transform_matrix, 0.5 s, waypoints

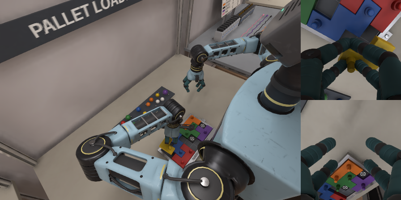R 374 -260 1010, 0 0 -100, -75 -67 0, 40, tips 19 -28 131, 19 28 131, -19 28 131, -19 -28 131. L 287 47 959, -1 3 -100, -54 84 3, 0, tips 19 3 130, 19 -6 130, -19 -12 130, -19 13 130. Base. Camera 92 326 1651, 49 -43 -76, -73 -68 -8
right matrix: 0.666 -0.746 -0.004 0.374 -0.746 -0.666 0.002 -0.260 -0.004 0.001 -1.000 1.010; gripper: 0.040; thumb: 0.019 -0.028 0.131; index: 0.019 0.028 0.131; middle: -0.019 0.028 0.131; ring: -0.019 -0.028 0.131
left matrix: -0.842 -0.539 -0.014 0.287 -0.539 0.842 0.033 0.047 -0.006 0.035 -0.999 0.959; gripper: 0.000; thumb: 0.019 0.003 0.130; index: 0.019 -0.006 0.130; middle: -0.019 -0.012 0.130; ring: -0.019 0.013 0.130
base: 0.000 0.000 0.000

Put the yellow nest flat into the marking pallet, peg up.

right matrix: 0.666 -0.746 -0.004 0.374 -0.746 -0.666 0.003 -0.260 -0.005 0.001 -1.000 1.010; gripper: 0.039
left matrix: -0.890 -0.455 -0.018 0.279 -0.455 0.890 0.034 0.038 0.001 0.039 -0.999 0.922; thumb: 0.019 -0.020 0.114; index: 0.019 0.028 0.104; middle: -0.019 0.024 0.106; ring: -0.019 -0.024 0.105
